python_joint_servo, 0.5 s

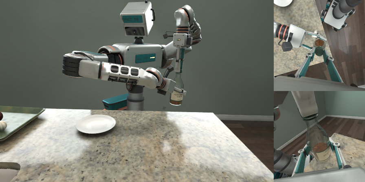R joints 104 61 -108 117 -39 43 -82, 471 -101 156, 0 91 -42, 100 0 0, 70. L joints 120 -9 -83 62 -113 131 -138, 471 -108 287, 0 0 -100, -23 97 0, 32. Torso joints 286. Camera 965 -919 444, -67 67 -30, 70 71 2
right.servo_j([1.815, 1.064, -1.892, 2.046, -0.675, 0.742, -1.427])
right.gripper.move(0.070)
left.servo_j([2.088, -0.161, -1.453, 1.090, -1.976, 2.281, -2.401])
left.gripper.move(0.032)
torso.move(0.286)

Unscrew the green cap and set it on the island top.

right.servo_j([1.817, 1.066, -1.891, 2.047, -0.675, 0.743, -1.427])
right.gripper.move(0.060)
left.servo_j([2.078, -0.162, -1.438, 1.090, -2.002, 2.298, -2.149])
left.gripper.move(0.001)
